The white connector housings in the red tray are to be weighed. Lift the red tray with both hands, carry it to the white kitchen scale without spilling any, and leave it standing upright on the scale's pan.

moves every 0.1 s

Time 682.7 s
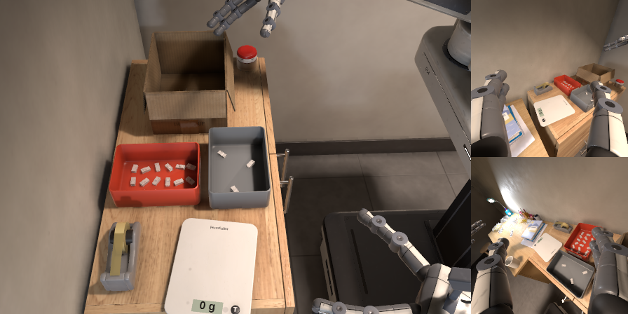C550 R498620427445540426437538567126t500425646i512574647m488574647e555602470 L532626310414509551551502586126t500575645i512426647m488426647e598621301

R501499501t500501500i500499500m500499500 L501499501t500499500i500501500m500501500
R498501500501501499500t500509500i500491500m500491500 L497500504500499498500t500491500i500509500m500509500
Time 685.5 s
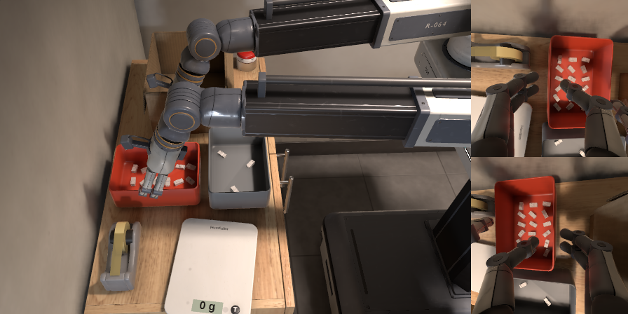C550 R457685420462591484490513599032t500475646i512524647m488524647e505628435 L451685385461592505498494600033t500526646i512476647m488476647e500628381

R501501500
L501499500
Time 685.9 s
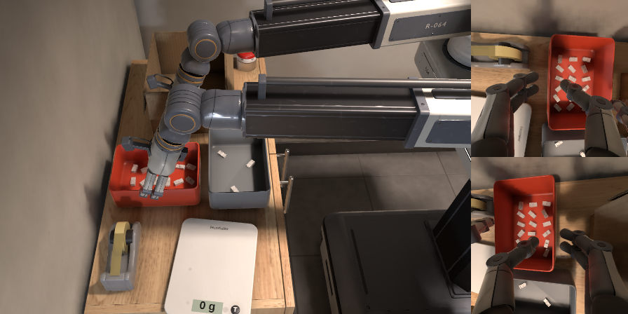C550 R457686420462591484490513599032t500475646i512524647m488524647e505629435 L451686385461592505498494600033t500526646i512476647m488476647e500629381

hold
L501498500
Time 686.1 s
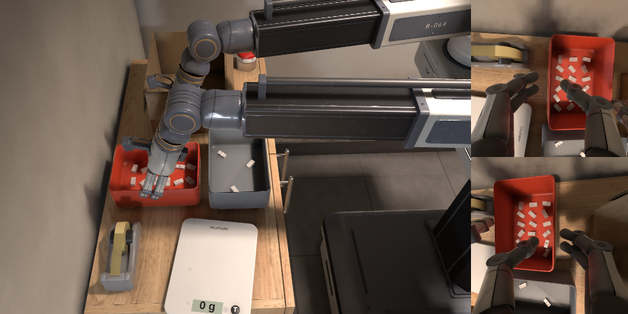C550 R457686420462591484490513599032t500475646i512524647m488524647e505629435 L451686385461592505498494600033t500526646i512476647m488476647e500629381

R501497500 L502497500
hold
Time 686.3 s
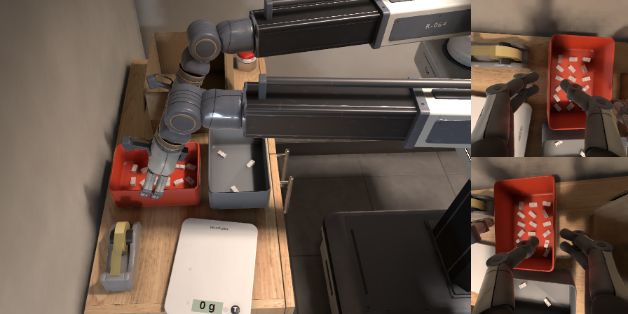C550 R457685420462591484490513599032t500475646i512524647m488524647e505629435 L451686385461592505498494600033t500526646i512476647m488476647e500628381

L501497500
hold
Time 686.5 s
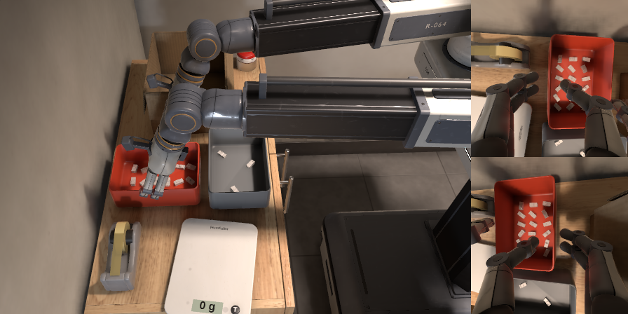C550 R457685420462591484490513599032t500475646i512524647m488524647e505628435 L451685385461592505498494600033t500526646i512476647m488476647e500628381

hold
R502506500t500506500i500495500m500495500 L502506502t500494500i500505500m500505500
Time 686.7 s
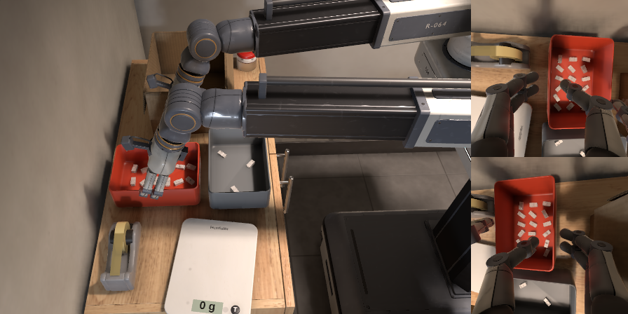C550 R457685420462591484490513599032t500475646i512524647m488524647e505628435 L451686385461592505498494600032t500525646i512476647m488476647e500628381

R502514499 L503513504
R501520499t500506500i500495500m500495500 L503519504t500494500i500505500m500505500
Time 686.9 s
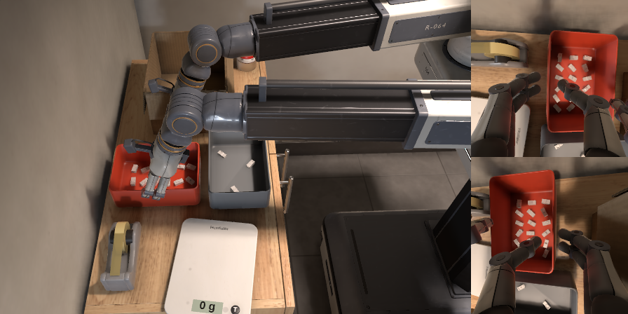C550 R457689420462591484490513599024t500480646i512520647m488520647e505631435 L451689386461592505498494600024t500521646i512479647m488479647e500631382

R500521499t500506500i500495500m500495500 L502520502t500494500i500505500m500505500
R501521500t500505500i500495500m500495500 L501521501t500494500i500505500m500505500
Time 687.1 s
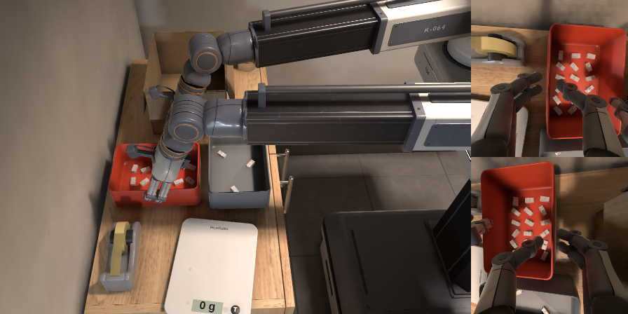C550 R457694420462591484490513599018t500483646i512518647m488518647e505635435 L452694386461592505498494600018t500517646i512482647m488482647e501634382

R501519500t500506500i500495500m500495500 L501519501t500494500i500505500m500505500
R501516500t500506500i500495500m500495500 L501516501t500494500i500505500m500505500
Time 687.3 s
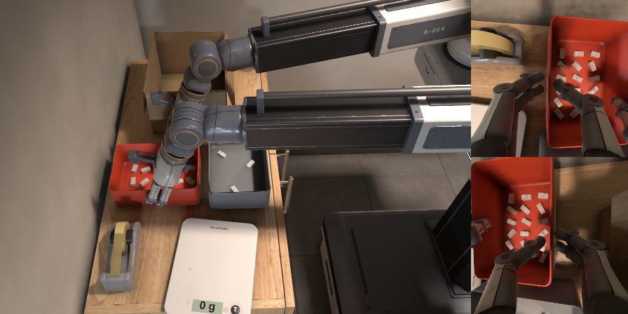C550 R457697420462591484490513599013t500485646i512516647m488516647e505639435 L452697387461592505498494600013t500515646i512484647m488484647e501638382

R501513500t500505500i500495500m500495500 L501512500t500494500i500505500m500505500
R501509500t500506500i500495500m500495500 L501508500t500494500i500505500m500505500
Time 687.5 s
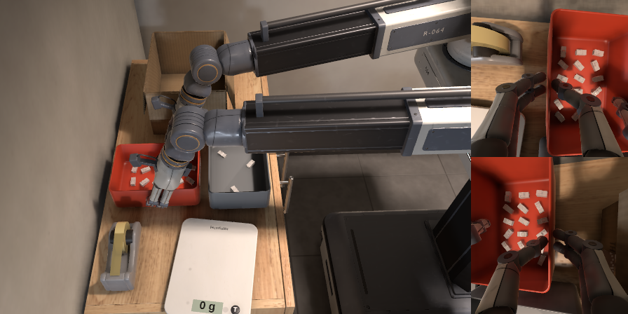C550 R457701420462591484490513599006t500489646i512512647m488512647e505641435 L452701387461592505498494600005t500510646i512488647m488488647e501641382

R501505500t500506500i500494500m500494500 L501505500t500494500i500505500m500505500
R501501500i500494500m500494500 Li500505500m500505500
